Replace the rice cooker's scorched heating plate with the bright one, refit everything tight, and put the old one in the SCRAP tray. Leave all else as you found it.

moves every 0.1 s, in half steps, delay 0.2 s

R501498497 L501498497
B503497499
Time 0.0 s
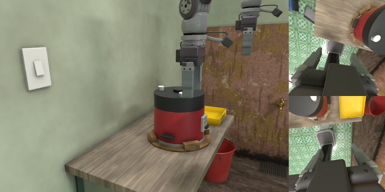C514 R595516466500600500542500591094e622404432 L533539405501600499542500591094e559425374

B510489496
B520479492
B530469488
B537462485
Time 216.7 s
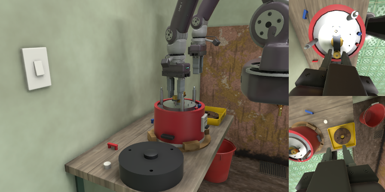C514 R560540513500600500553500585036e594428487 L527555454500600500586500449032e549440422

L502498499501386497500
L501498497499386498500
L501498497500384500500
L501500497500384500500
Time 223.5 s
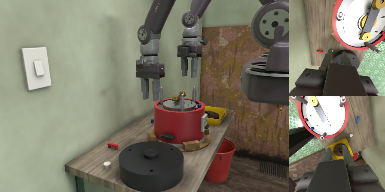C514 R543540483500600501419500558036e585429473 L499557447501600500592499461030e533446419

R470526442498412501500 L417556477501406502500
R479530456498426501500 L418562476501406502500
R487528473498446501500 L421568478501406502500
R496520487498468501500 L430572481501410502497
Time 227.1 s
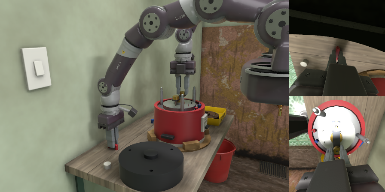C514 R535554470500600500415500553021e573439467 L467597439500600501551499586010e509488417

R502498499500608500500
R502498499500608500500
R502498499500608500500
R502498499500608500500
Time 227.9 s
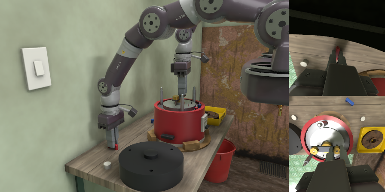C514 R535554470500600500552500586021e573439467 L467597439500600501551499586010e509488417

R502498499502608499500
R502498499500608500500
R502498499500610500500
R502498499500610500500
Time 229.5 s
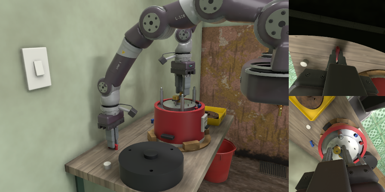C514 R535554470500600500551500414036e573439467 L467597439500600501551499586010e509488417

R503496501500498500500 L503494501
R503480501500496500500 L504476501
R503466501500488500500 L509454501
R497464505500466500500 L528428503
R492474513500442500497 L551410506
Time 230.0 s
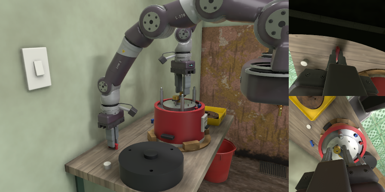C514 R535553470500600500552500415036e574438467 L467595440500600501551499586010e509486417

R483482525500422500500 L569402511
R477488533500410500500 L582404513
R473494538498404501500 L589408513
R469498540498402501500 L595414513499498496500
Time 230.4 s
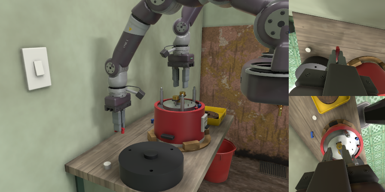C514 R532547474501600500585500447033e575436469 L478576441499600501551500586010e519462417

R468504542501402502500 L600420515
R466510543501402502500 L604424514
R466516543501402502497 L608428515
R466520543500402500500 L613434516
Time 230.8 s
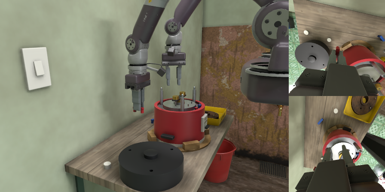C514 R525547482500600500599500516033e571440474 L497558444499600501550500586010e534444416

R468528544500402500500 L615442517
R466534545499402503500 L615450517
R468544542499402503500 L613466516
R467554540501402502500 L604484514
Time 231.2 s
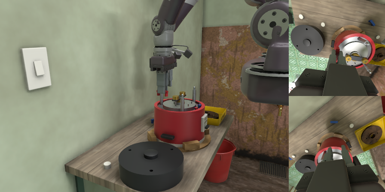C514 R518553492501600500564500576030e565448480 L520545447499600500550500586010e551432413

R468570538501402502497 L584510512
R470586535501404502500 L564532508499498498500
R478602528501412502500 L538542506501498497500
R483606520501426502500 L520542502
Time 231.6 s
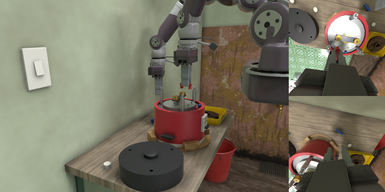C514 R511565501501600499499501600027e557463486 L539544449499600500550501586010e560430414

R491588511501448504500 L508528499
R499560503501470504500
R502530499501486502500
hold
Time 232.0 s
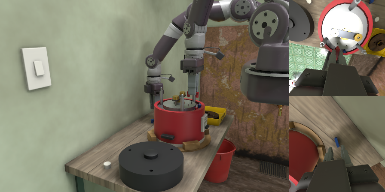C514 R508585505500600499453501588027e553479489 L543551450500600500550500587010e559433418

hold
R501498497
hold
hold
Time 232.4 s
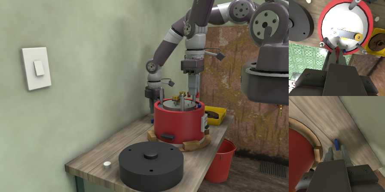C514 R508588505500600500450500587027e553480489 L543551450500600500550500587010e559433418

hold
R501498497
hold
R501498497
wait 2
L503514497
R502500499 L503528495
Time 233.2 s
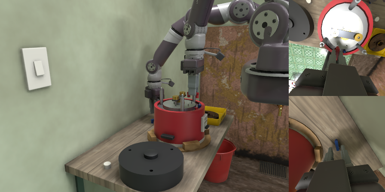C514 R508588505500600500450500587027e553480489 L543551450500600500550500587010e559433418

R500516500 L501530497
R499532498500498500500 L501524497
R499536498 L500516500
R502528499 L502512499
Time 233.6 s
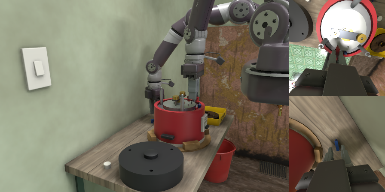C514 R508590505500600500450501587027e552483489 L543556449500600500550500587010e557437421

R502514499
hold
hold
R502498499501500502473
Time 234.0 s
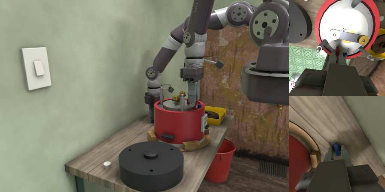C514 R507595505500600500449501586027e552487489 L543558449500600500550500587010e557438422

hold
hold
hold
hold
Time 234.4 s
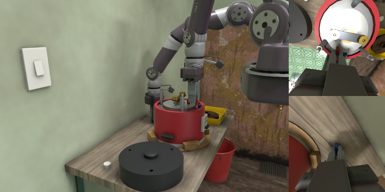C514 R507595505500600500449500586010e552487489 L543558449500600500550500587010e557438422

hold
L505498496
L505496496
L505498496
L504504499
L502506499
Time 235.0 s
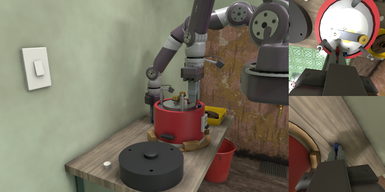C514 R507595505500600500449500586010e552487489 L543558449500600500550500587010e557437421

hold
hold
L500500500
L498496501
L498500501
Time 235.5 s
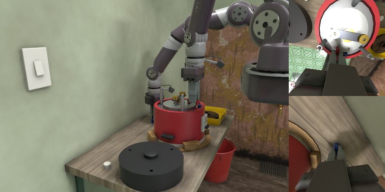C514 R508595505500600500449500586010e552487489 L543558449500600501550500587010e557438422

L500506500
hold
hold
hold
